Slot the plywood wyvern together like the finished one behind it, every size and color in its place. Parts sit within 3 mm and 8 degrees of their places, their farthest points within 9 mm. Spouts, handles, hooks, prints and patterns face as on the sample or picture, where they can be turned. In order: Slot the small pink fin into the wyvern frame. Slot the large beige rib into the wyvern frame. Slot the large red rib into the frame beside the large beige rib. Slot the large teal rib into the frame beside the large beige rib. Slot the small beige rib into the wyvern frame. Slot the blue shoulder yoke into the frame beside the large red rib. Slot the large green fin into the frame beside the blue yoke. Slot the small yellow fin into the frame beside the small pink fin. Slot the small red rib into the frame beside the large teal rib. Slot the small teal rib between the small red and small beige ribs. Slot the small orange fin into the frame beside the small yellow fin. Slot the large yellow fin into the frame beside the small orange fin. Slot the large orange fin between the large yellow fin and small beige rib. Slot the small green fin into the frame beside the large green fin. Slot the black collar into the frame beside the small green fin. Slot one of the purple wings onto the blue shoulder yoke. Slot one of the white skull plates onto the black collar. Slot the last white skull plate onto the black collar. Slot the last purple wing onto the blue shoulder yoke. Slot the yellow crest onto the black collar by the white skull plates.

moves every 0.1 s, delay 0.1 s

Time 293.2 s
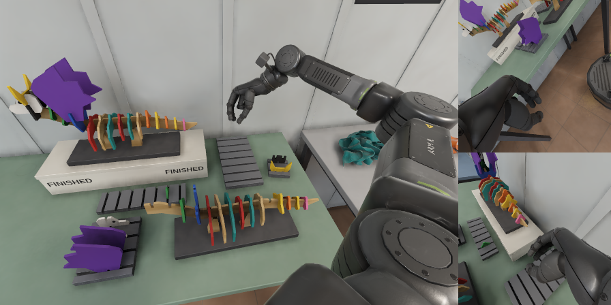C542 R503591395469587462434509575012t515533624i524560625m507561626r490540566l479539559e585556337 L375625207501600506474506404013t515467624i524440626m506440625r490460566l478461559e410549128 E460541

R461492537494518499500e458495522
R462493535493517499500e454494521
R462494535493517499500
R465494533494516499500
R474498525496513499500
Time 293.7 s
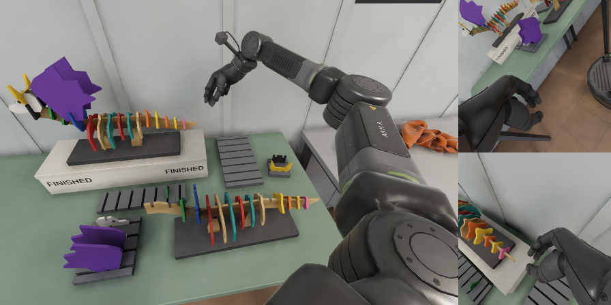C542 R482586413458583462460520589012t515533624i524560625m507561626r490540566l479539559e560553348 L375625207501600506474506404013t515467624i524440626m506440625r490460566l478461559e410549128 E460541

R484502516497509499500
R494502508
hold
hold
hold
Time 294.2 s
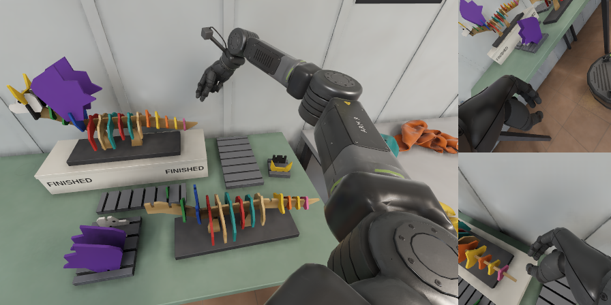C542 R478587417456582463467523591012t515533624i524560625m507561626r490540566l479539559e552552349 L375625207502600506474506404013t515467624i524440626m506440625r490460566l478461559e410549128 E460541

hold
hold
hold
R501500500
R502500500
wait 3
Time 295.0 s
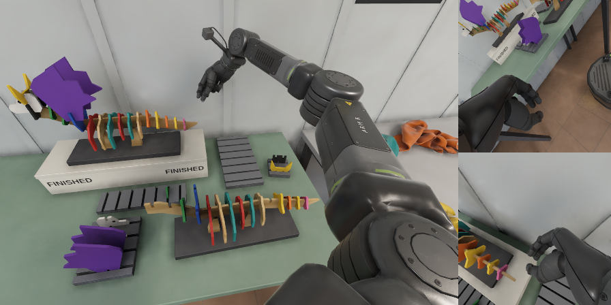C542 R478587417456582464467523592012t515533624i524560625m507561626r490540566l479539559e553552349 L375625207502600506474506404013t515467624i524440626m506440625r490460566l478461559e410549128 E460541

hold
Re500506499
Re498512500
Re496516500
Re496514500
Re495513500
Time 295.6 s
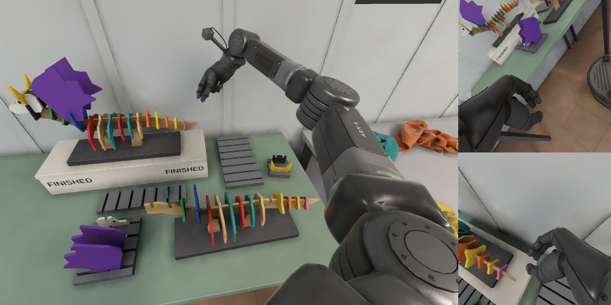C542 R478587417456582464467523592012t515533624i524560625m507561626r490540566l479539559e551558349 L375625207502600506474506404013t515467624i524440626m506440625r490460566l478461559e410549128 E460541

Re494513500
Re494513499
Re494512499
Re492513499
Re491513499
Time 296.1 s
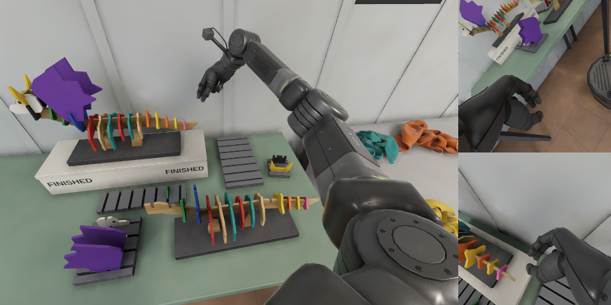C542 R478587417456582464467523592012t515533624i524560625m507561626r490540566l479539559e548565349 L375625207502600506474506404013t515467624i524440626m506440625r490460566l478461559e410549128 E460541

R501498500500501500500e493510499 L500497500499501500500
R502491499499502499500e496502499 L500489498496504500500
R506482496499504498500 L500481494493507500500
R515477489498506496500 L499477485491511499500
R527475482497508495500 L499476476489514498500
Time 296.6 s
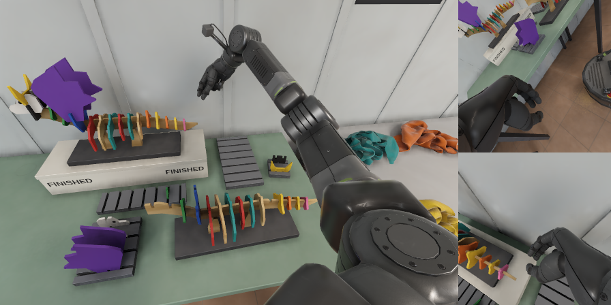C542 R480583416456583464471525593012t515533624i524560625m507561626r490540566l479539559e549566349 L375620205502600499467500406013t515467624i524440626m506440625r490460566l478461559e410548128 E460541

R536478475496509494500 L499479470487515498500
R542482471495510494500 L499483467486516498500
R544486470495511494500 L498486466487515498500
R544487470495511493500 L498488465487515498500
R544488470495510493500 L498489464487515498500
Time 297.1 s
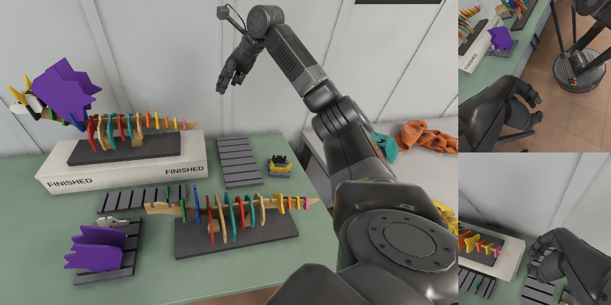C542 R500573403459585467492533594013t515533624i524560625m507561626r490540566l479539559e569565344 L374611188502597476443482420013t515467624i524440626m506440625r490460566l478461559e409547129 E460541

R544487469495510493500 L498489464487516498500
R544488470494510493500e536487483 L498489465487515498500
R544488469494510493500 L498490465486515498500
R543488470495510494500 L498490465486515499500
R543488470495510494500 L498490465487515499500
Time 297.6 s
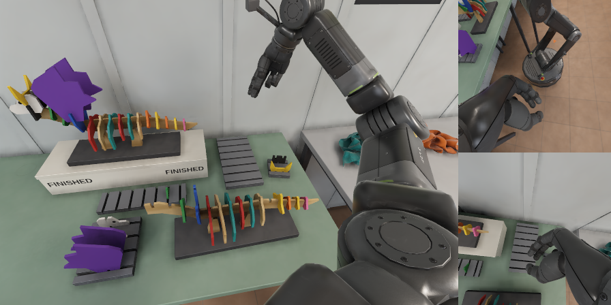C542 R523567387463587467514540591013t515533624i524560625m507561626r490540566l479539559e588559335 L373605168495589455423468445013t515467624i524440626m506440625r490460566l478461559e409545129 E460541

R544488470495510493500 L499492465487515498500e505482500
R543488470495511493500 L499496468488514498500e503477503
R544488471494511493500 L499502476490512498500e501480504
R544488471494510494500e529477467 L499506487493508499500e499487504
R543488471494510493500e531464456 L499505495
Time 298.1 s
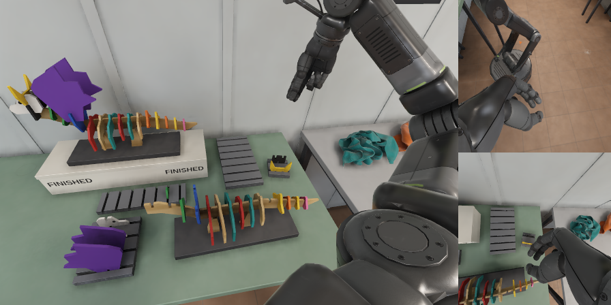C542 R546561371467588467536544582013t515533624i524560625m507561626r490540566l479539559e604550321 L372603152485579440412462472013t515467624i524440626m506440625r490460566l478461559e410536130 E460541

R541488471495510493500e528452448 L499501499499501500500
R539490472496510494500e521451444
R535494475496509494500e513455447 L499500501
R523502484497506496500e505467462
R511507493498504497500e501480477
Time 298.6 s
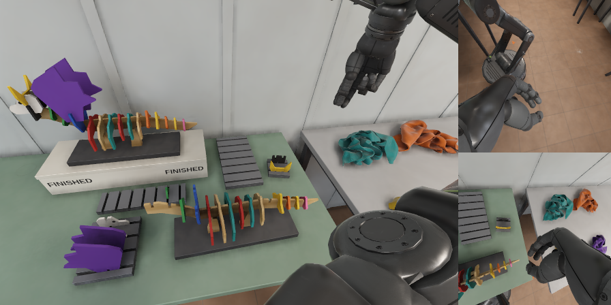C542 R567557357471589466555545570013t515533624i524560625m507561626r490540566l479539559e613527296 L372604151484578439411461475013t515467624i524440626m506440625r490460566l478461559e410536131 E460541

R504506499e500490489
L499499502
hold
hold
hold
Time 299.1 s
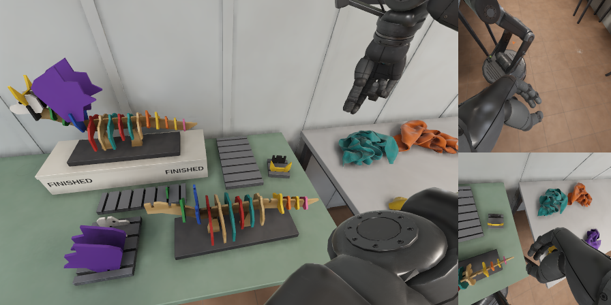C542 R569559355471590466558545569013t515533624i524560625m507561626r490540566l479539559e613525293 L372604151484577439411461474013t515467624i524440626m506440625r490460566l478461559e410536131 E460541

B498500499
B494500498
B489499496
B483499494
B478499492
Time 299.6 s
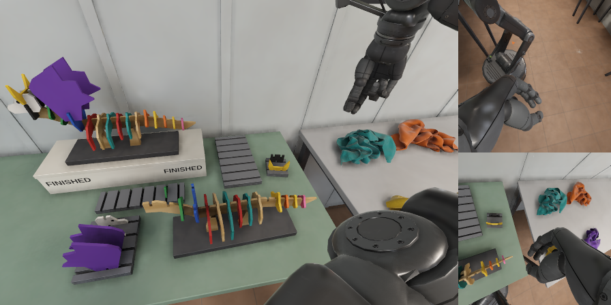C542 R569559355471590466558544569013t515533624i524560625m507561626r490540566l479539559e615525291 L372604151484577439411461474013t515467624i524440626m506440625r490460566l478461559e412536129 E460541

B473498491
B468498489
B464498487
B460498486
B456498485
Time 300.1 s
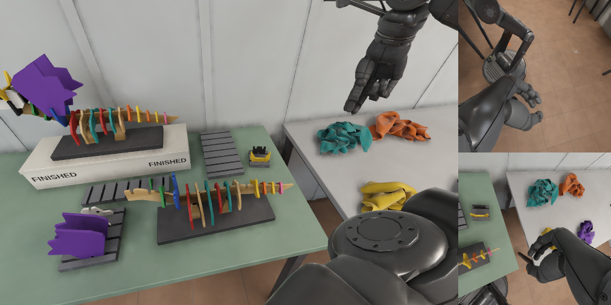C542 R569559355471590466558545569013t515533624i524560625m507561626r490540566l479539559e615525290 L372604151484577439411461474013t515467624i524440626m506440625r490460566l478461559e412536129 E460541

B452498483
B449498482
B447498482
B445498481
B443497480
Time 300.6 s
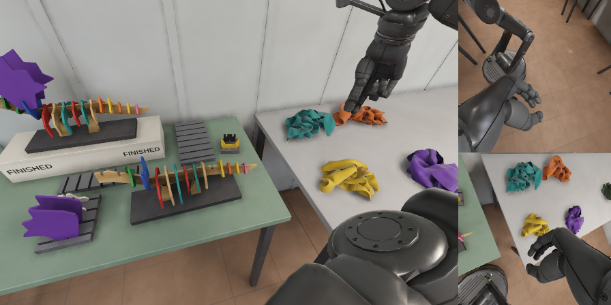C542 R569559355471590466558545569013t515533624i524560625m507561626r490540566l479539559e616525290 L372604151484577439411461474013t515467624i524440626m506440625r490460566l478461559e411536129 E460541

B441497479
B440498479
B440498479
B440497479
B442497479
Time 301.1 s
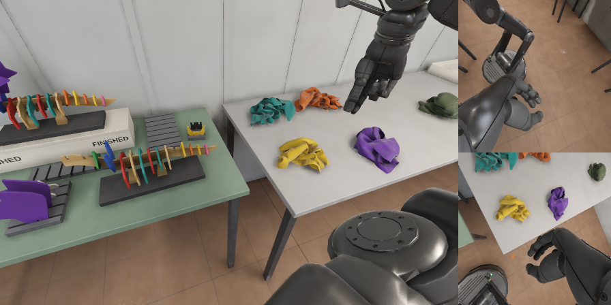C542 R569559355471590466558545569013t515533624i524560625m507561626r490540566l479539559e616525290 L372604151484577439411461474013t515467624i524440626m506440625r490460566l478461559e411536129 E460541

R499500502 B443498480
B444498480
B447498482
B450498482
B453498483
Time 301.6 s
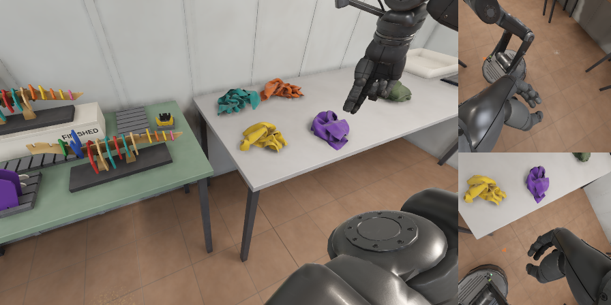C542 R569559356471590466558545569013t515533624i524560625m507561626r490540566l479539559e615525291 L372604152484578439411461474013t515467624i524440626m506440625r490460566l478461559e411536130 E460541

B455497484
B459498486
B463498487
B468498489
B472498490
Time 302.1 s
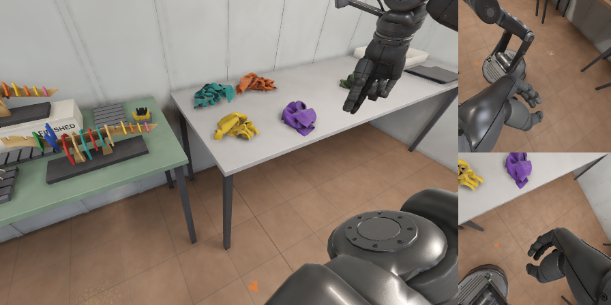C542 R569559356471590466558545569013t515533624i524560625m507561626r490540566l479539559e614525292 L372604152484578439411461474013t515467624i524440626m506440625r490460566l478461559e410536131 E460541

B477499492
B482499494
B488500496
B494500497
hold
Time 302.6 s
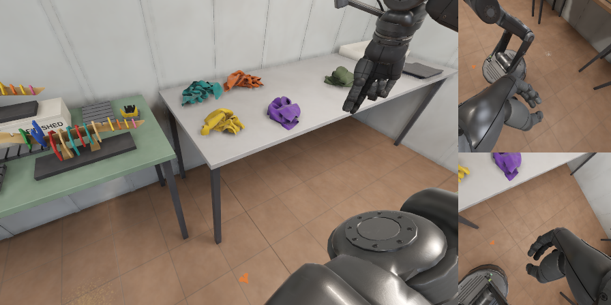C542 R569559356471590466558545569013t515533624i524560625m507561626r490540566l479539559e612525294 L372604152484578439411461474013t515467624i524440626m506440625r490460566l478461559e409536131 E460541

hold
hold
hold
hold
Lt502499500i500497500
